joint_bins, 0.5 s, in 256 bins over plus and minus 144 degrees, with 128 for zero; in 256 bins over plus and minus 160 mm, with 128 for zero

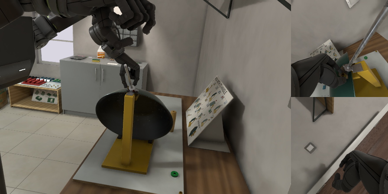R joints 73 59 -42 114 40 -69 45, 601 -282 508, 64 0 -77, 77 0 64, 10, tips 14 23 90, 14 56 92, 5 36 62, -9 34 55, -18 33 50. L joints 129 25 -126 115 79 -71 111, 508 101 317, -1 -1 -100, -92 -39 1, 5, tips 13 -26 104, 13 -51 105, 6 -37 58, -8 -34 53, -18 -33 47. Torso joints 787. Base. Camera 661 -631 538, -12 94 -33, 99 15 8

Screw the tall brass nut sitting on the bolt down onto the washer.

128 128 128 128 128 128 128 32 128 128 128 128 128 128 128 128 128 128 128 128 128 128 128 132 119 122 121 141 126 139 17 128 128 128 128 128 128 128 128 129 128 128 128 128 128 129 128 128 128 128
